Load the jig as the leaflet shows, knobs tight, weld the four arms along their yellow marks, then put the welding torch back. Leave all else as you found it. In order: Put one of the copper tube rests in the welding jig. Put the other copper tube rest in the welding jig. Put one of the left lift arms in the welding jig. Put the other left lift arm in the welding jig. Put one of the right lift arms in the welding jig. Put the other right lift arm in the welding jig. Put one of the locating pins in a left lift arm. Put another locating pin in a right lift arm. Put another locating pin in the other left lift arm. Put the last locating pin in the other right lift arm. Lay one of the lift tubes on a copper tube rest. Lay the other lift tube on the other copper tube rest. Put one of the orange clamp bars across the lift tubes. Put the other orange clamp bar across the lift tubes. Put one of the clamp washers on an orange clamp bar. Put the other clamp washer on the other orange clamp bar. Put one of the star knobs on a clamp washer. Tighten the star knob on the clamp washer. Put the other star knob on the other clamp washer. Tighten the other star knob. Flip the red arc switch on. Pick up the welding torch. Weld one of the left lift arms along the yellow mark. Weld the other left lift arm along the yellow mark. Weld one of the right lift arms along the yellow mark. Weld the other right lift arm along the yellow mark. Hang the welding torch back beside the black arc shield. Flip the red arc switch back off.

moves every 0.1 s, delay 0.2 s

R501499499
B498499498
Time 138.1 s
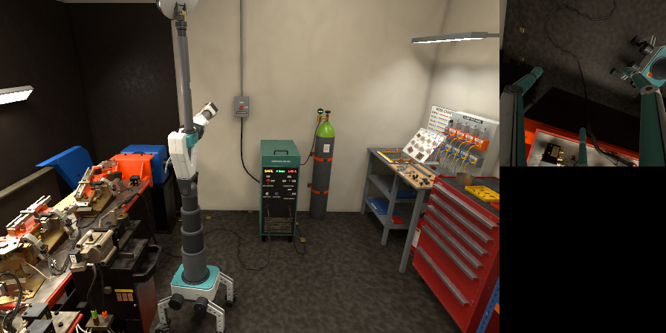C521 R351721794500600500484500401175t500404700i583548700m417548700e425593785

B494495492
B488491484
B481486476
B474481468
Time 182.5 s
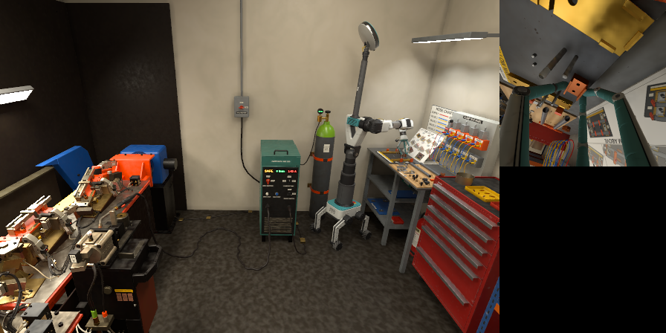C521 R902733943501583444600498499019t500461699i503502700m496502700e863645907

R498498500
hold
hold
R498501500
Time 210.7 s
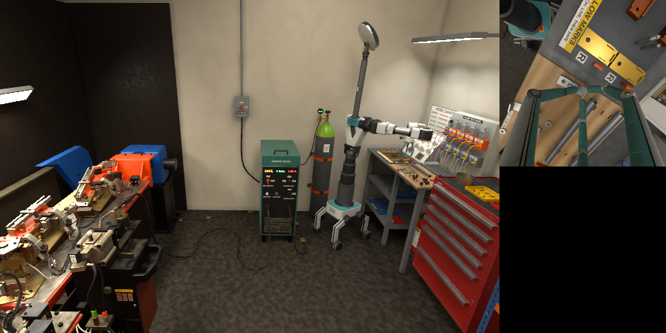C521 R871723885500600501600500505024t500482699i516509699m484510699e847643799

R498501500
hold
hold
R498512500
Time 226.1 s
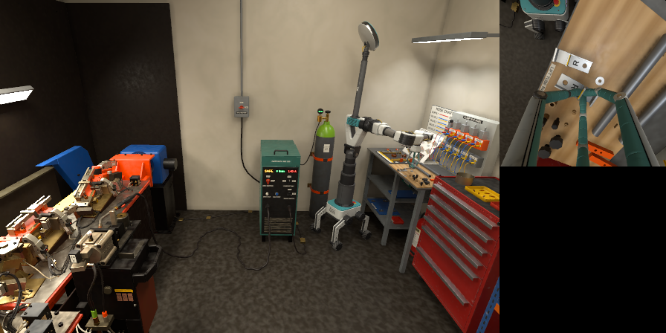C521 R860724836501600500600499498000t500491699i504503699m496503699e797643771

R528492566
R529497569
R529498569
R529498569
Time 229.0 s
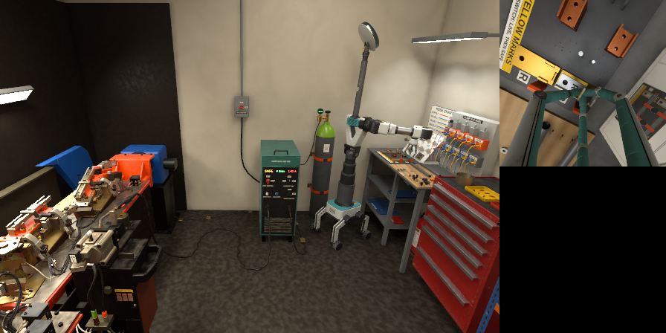C521 R895733913496600502600504498001t500490699i505503699m496503699e866648829

Rt500499500i501500500m499500500
Rt500499500i501501500m499501500
Rt500499500i501501500m499501500
Rt500498500i502501500m498501500
Rt500496500i503501500m497501500
Rt500497500
Rt500500499m498501500
Rt500502500m498501500
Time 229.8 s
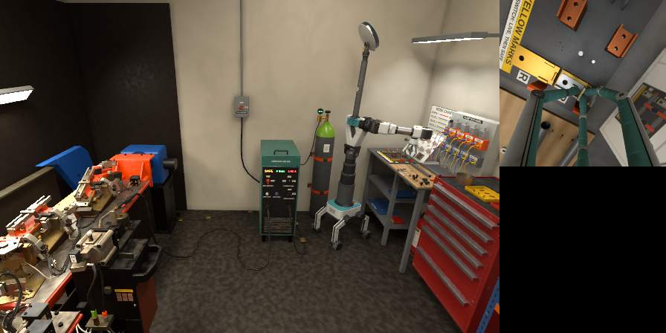C521 R895733913496600502600504498010t500486699i509505699m492505699e866648829

Rt500502500
Rm499500500
Rm501500500
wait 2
R498484500t500495500i506503500m494503500
R496471498500502500500m493503500
R490468489499512500500i505503500e494485484
R481477479499525500500m497501501
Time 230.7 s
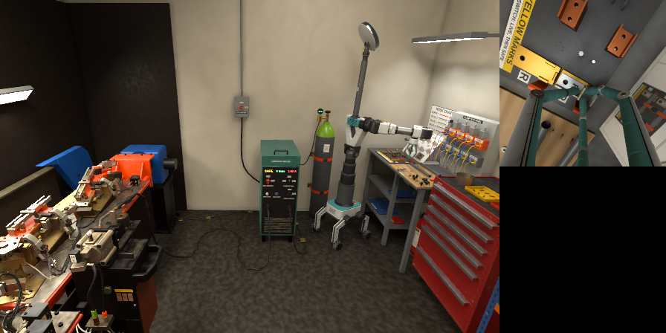C521 R895731913496600502600504498016t500484699i512507699m488507699e866648829

R475488469498539501500t500499501
R471495464498547501500
R470498462498552501500
R469499462498554500500
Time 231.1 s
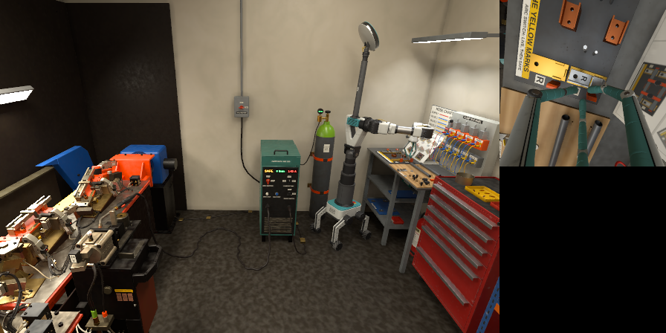C521 R889724905496600502593504464024t500482700i515509699m484509700e861644820

R468499462498555500500
R468499462498555500500
R469499462498555501500
R469499462498556501500e468498463
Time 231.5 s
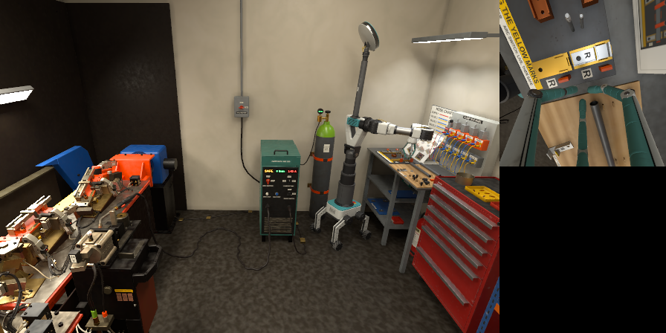C521 R879724892498600502557503418024t500482700i515509699m484509700e853644807

R469499462498556501500e466496463
R469499462498556500500
R469499462498555500500
R469499462499555500500
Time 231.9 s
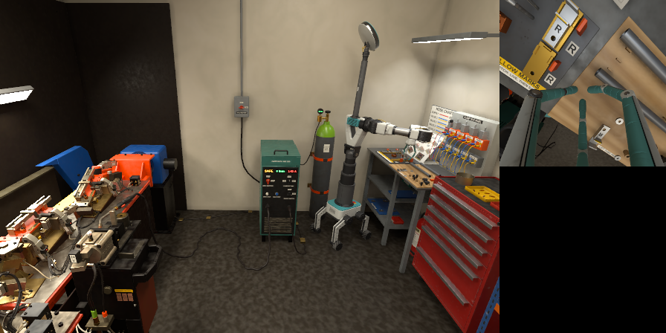C521 R870725880498600501499501400024t500482700i515509699m484509700e843643795

R469499462499555500500
R469499462499555500500
R468499462499555500500
R468499462499555500500
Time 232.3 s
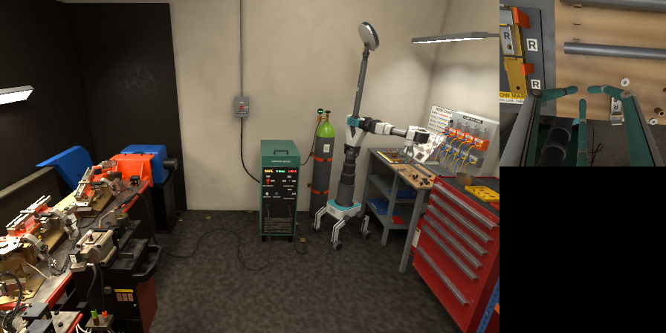C521 R860725867500600501442501418024t500482700i515509699m484509700e829643784

R469499462499555500500
R469499462499553500500e442499475
R469499462499539500500
R471499465499523500500
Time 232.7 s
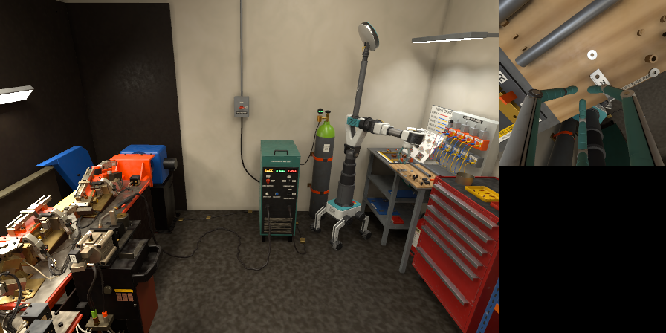C521 R851725855500600501406501465024t500482700i515509699m484509700e812642775

R478500475
R487500486
hold
hold
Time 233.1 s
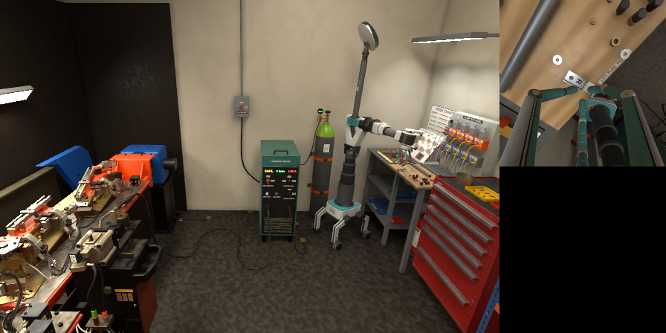C521 R843725846501600500401501485024t500482700i515509699m484509700e797642771

hold
hold
R499512501
R499525501
R499531501500500501500
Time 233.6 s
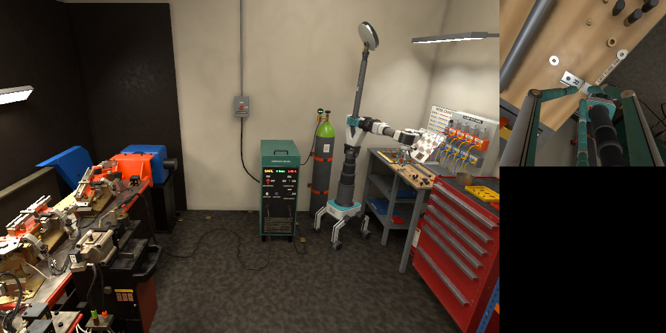C521 R843725845500600500401500485024t500482700i515509699m484509700e796642771

R499527501
R499516501
hold
R499502501
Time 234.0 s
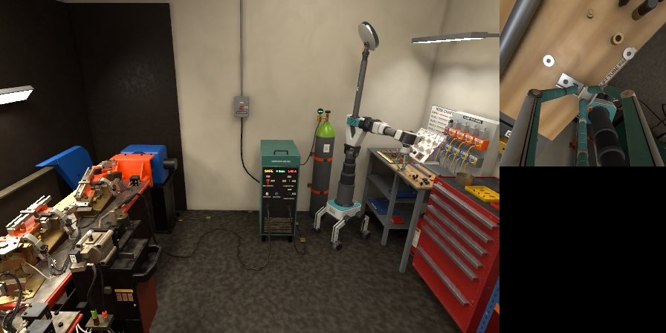C521 R843735845499600500401499485024t500482700i515509699m484509700e799641771

hold
hold
hold
Rt500506500i497498501m505497500
hold
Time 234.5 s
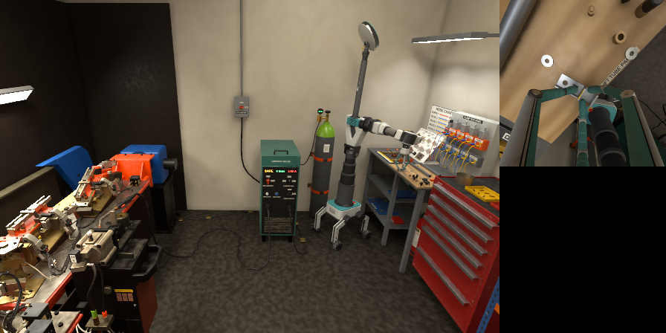C521 R843735845499600500401499485024t500482700i515509699m484509700e800641771

Rt500506500i496498500m505497500
Rt500506500i495497500m505497500
Rt500506500i495497500m505497500
Rt500501500i495497500m505497500
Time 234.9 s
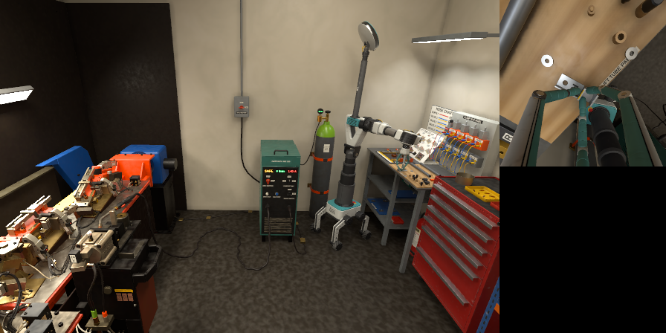C521 R843735845499600500401499485010t500490700i511506700m490505700e800641771

Ri495497499m500500499
Ri495496499
Rt500506498i497497498m505496498
Rt500512496i489493495m514492495
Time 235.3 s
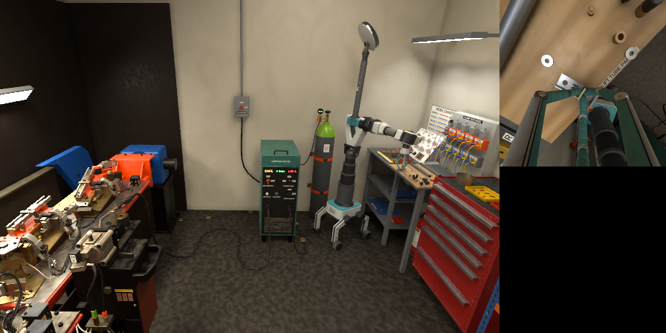C521 R843735845499600500401499485005t500490700i506504700m492505699e800641771

Rt500518493i482489491m520488491
Rt500519493i480487490m519487491
hold
Rt500517493
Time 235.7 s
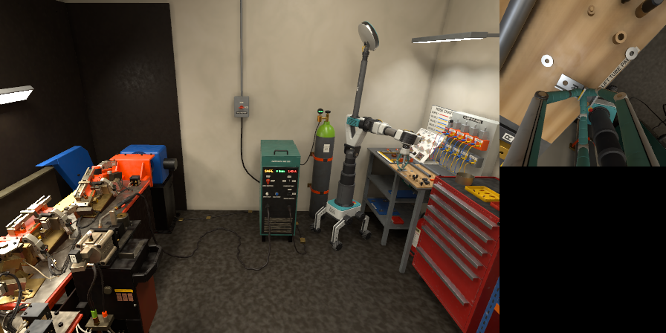C521 R843735845499600500401499485000t500492699i504504699m496504699e800641771

Ri481487490
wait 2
R499485502
R500472504500499499500e491503498
R503463510500490499500
R505463517500478500500
R509472527500464500500
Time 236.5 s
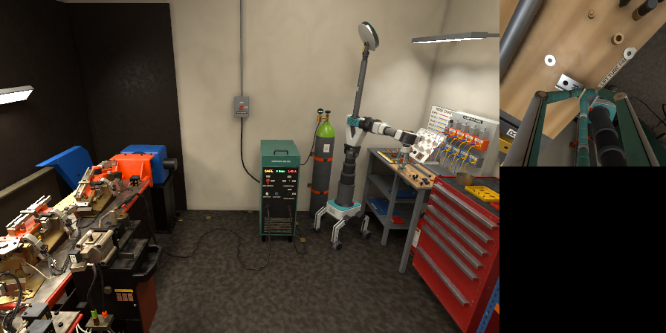C521 R843729846500600500401500483000t500492699i504504699m496504699e799642771

R512482534500454500500
R514491539500448500500
R515496542500446500500i481488490m519487490
R515498542500445500500
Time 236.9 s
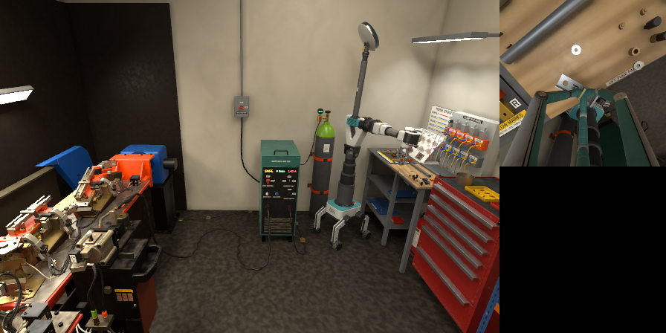C521 R847722855500600500418500442000t500492699i504504699m496504699e811642775

R515498543501445500500
R514498543501444500500
R514499543501444500500e544502530
R514499543501444499500e542499533
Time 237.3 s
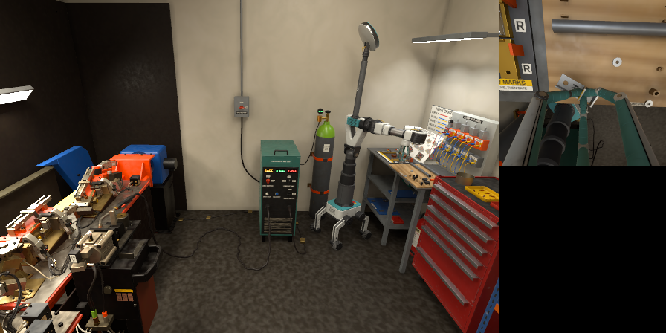C521 R852722869499600500466500406000t500492699i504504699m496504699e828643784

R515498543501444499500
R515498542500445499500
R515498542500444499500
R515499542500444499500
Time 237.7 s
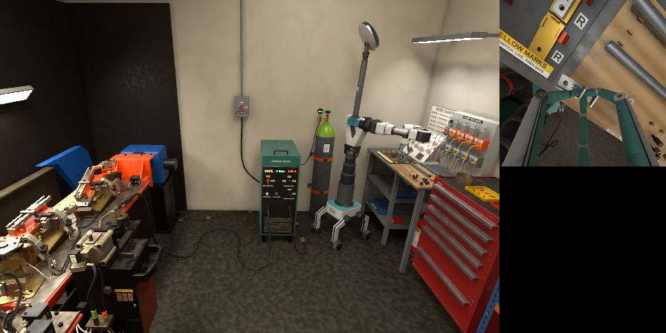C521 R857722882499600500527500404000t500492699i504504699m496504699e843643795

R515498543501444500500
R514498543501445500500
R514498543501445500500e526498538
R514500542500444499500
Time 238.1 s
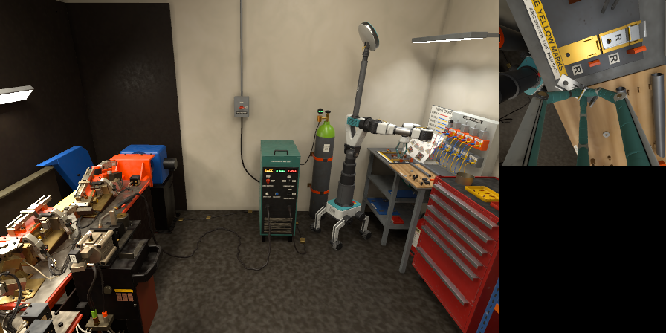C521 R863722895499600500578501437000t500492699i504504699m496504699e854644808

R514503540500447499500
R513511536500460499500
R510518531
R506517521501490500500
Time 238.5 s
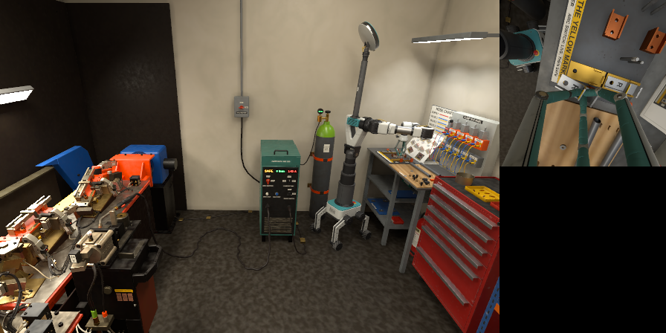C521 R868724908500600500599500489000t500492699i504504699m496504699e862643821

hold
hold
R499499501
R499498501500500499500
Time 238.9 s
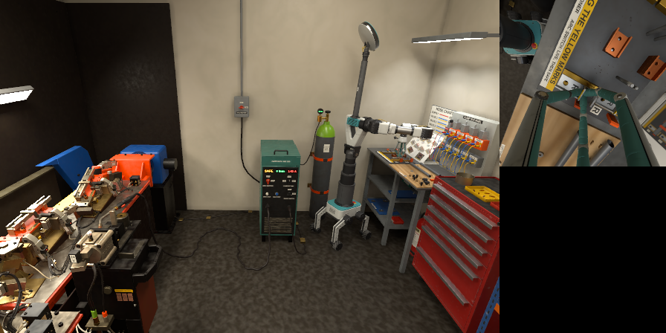C521 R870728913499600500600501498000t500492699i504504699m496504699e864645825

hold
hold
hold
R499503499500500502500
